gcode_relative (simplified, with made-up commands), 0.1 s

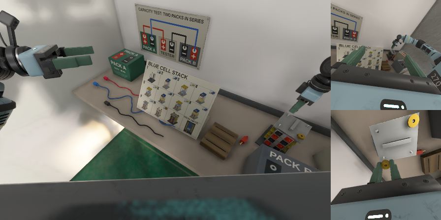R 475 -583 185, 1 1 -100, -60 80 0, 22. L 456 192 454, 32 -94 -7, -92 -33 23, 110. Base. Camera 95 -3 635, 66 -2 -75, -4 -100 0

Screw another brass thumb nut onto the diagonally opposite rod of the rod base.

T1 G91 G1 X-0.1 Y-0.7 Z0.4 A-0.1 B0.1 C10.1 S11.8
